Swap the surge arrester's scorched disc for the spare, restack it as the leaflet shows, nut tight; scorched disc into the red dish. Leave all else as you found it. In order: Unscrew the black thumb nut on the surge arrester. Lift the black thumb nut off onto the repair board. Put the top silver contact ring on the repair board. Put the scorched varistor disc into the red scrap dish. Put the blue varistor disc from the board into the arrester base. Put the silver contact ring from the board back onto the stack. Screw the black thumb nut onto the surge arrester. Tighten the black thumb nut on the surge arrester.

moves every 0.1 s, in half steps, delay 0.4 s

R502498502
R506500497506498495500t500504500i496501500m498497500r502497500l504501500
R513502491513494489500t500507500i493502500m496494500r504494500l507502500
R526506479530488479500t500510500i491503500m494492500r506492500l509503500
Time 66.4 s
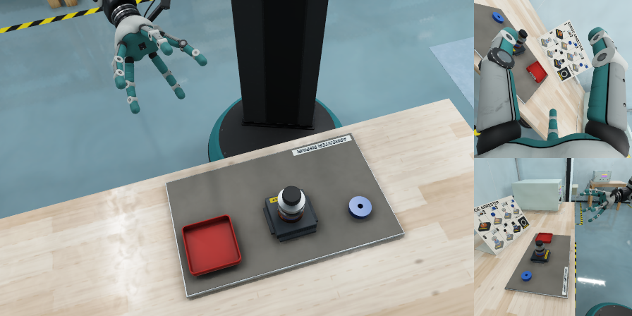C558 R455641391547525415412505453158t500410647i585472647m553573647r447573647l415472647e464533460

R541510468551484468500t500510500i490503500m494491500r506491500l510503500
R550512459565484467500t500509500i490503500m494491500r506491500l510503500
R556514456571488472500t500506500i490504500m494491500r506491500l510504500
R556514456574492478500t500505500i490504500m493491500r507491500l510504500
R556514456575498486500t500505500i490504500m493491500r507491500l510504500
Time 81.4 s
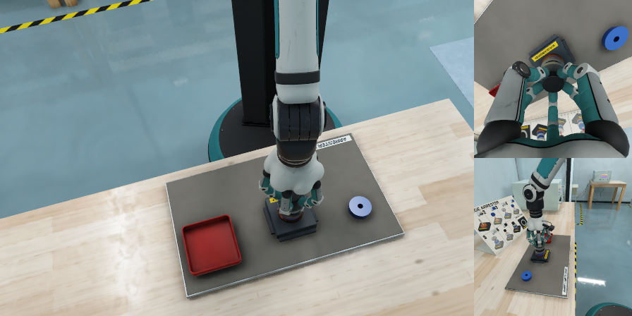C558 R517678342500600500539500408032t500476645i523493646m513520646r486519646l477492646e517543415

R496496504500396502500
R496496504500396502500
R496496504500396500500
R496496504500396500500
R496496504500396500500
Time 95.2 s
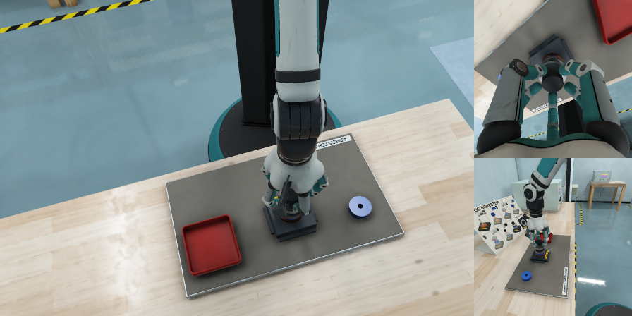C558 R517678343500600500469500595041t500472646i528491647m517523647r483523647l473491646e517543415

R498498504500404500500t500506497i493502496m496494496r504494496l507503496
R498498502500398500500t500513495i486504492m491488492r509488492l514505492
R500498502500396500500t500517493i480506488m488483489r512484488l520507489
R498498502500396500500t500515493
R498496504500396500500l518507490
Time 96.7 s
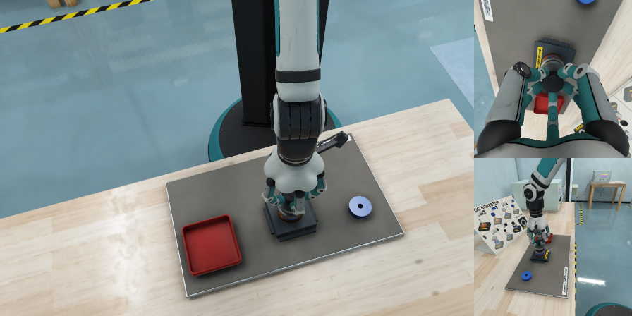C558 R517677342500600500463500407032t500476646i523494646m514520646r486519646l477492646e517543415

R496496504500394500500
R496496502500394502500i481504490m489482489r513485489l517508490
R498496502500396502500
R498496502500396500500m490483490
R498496504500396500500
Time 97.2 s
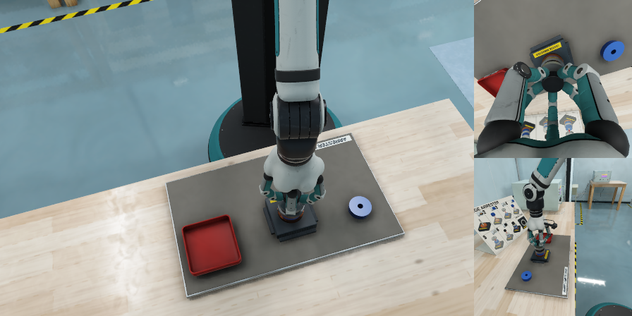C558 R517677343500600500556500417032t500476646i523494646m513520646r485519646l477492646e517543415

R498496504500396500500
R498496502500396500500m488483489r512484490l517507491
R498496502500396500500
R498496504500396500500
R498496502500400500500
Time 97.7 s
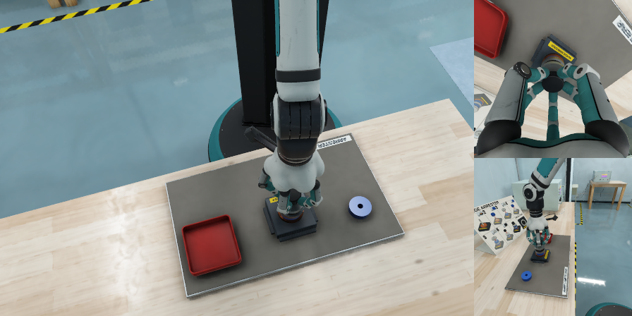C558 R517677343500600500600500499032t500476646i523493646m514519646r486520646l477493646e517543415

R498496502500408500500
R498496502500428500500
R498496502500448500500
R498496504498470500500
hold
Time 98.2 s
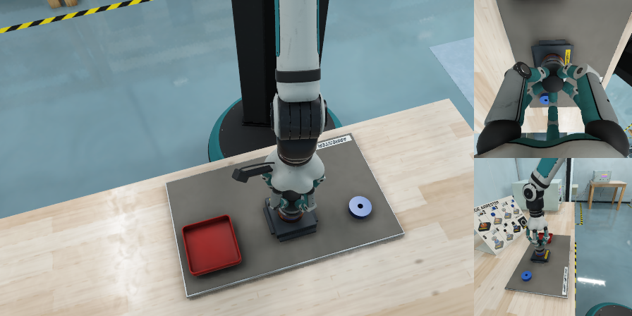C558 R517677343500600500559500581032t500476646i523493646m513519646r486519646l477493646e517543415

R498496502500498500500t500514493i482505491
hold
Rt500513493i484505491m489484490r511486491l516507492
Rt500506498i492502497m495493497r505494497l507503497
R498496502500502500500t500499500i500499500m500500501r500500501l500500501
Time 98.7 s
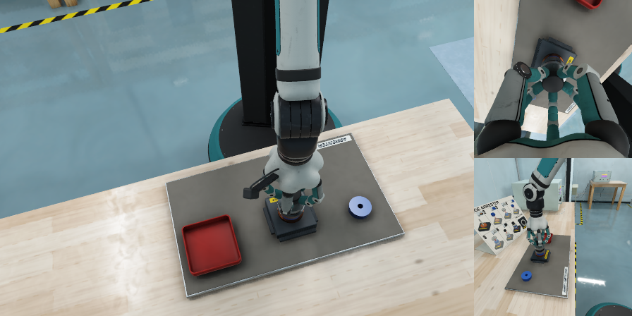C558 R517677343500600500529501596032t500476646i523493646m513519646r486519646l477492646e517542416

R498496502500504500500m500501500r500501500l499500500
R498498502500506500500i500500499m500500499r500500499
R498498502500514500500t500500499i500500499m500500499r500500499l499500499
R498498502500524500500t500498499i502500499m501501499r499501499l499499499
R498498502500544500500t500496500i504499500m502503500r497503500l497498500
R498498502498566498500t500496500m502504500l496498500
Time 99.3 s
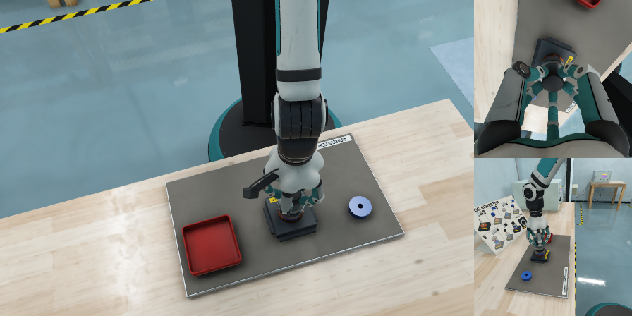C558 R517677343500600500531500595035t500474647i525493647m515521647r485521647l475492647e517543415

R498498502498586498500t500498500m502503500l498499500
R498498502500600500500i501499500l499500500
R498498502502606500500
R498498502500608500500
R498498502500608500500
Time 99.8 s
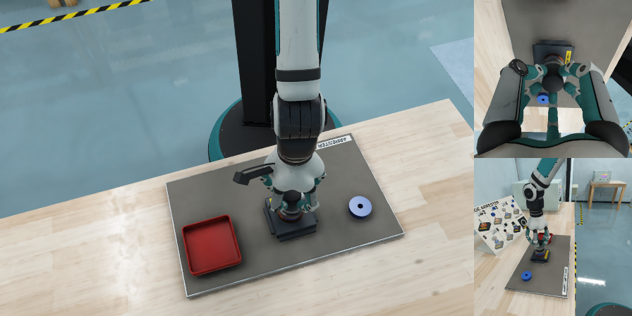C558 R517677343500600499566500575043t500470646i528492647m517524646r483524647l472491646e517543416

R498498502500608500500
R498498502500608500500
R498498502498608500500
R498498502498608500500
R498498502500608498500
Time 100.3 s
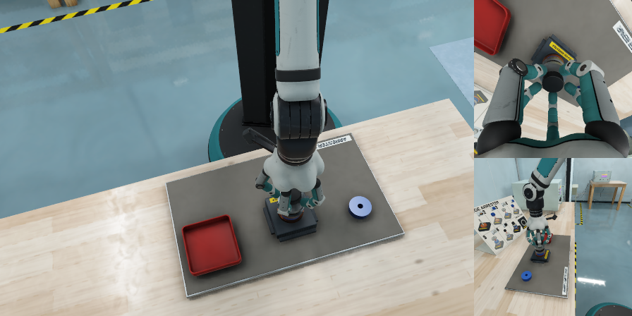C558 R517677343500600500599500486044t500470646i529491646m517525646r482524647l472491646e517543415

R498498502500608498500
R498498502500608500500
R500498502500608500500
R500498502500608500500
R498498502500608498500
